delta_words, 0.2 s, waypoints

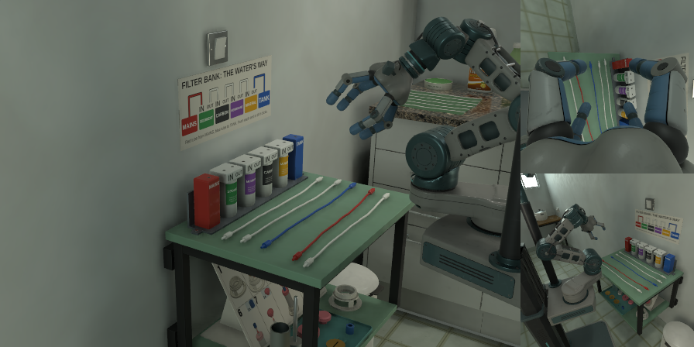R 206 377 1423, -73 68 4, -13 -19 97, 99, tips 0 -57 158, 60 0 158, 0 60 158, -60 0 158. Camera 719, 0 34 94, 100 -1 0

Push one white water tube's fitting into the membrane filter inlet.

R left 18 down 9 away 12 tipaway 5 ccw 8 tipright 3 close 20t500512500i489500500m500489500r511500500
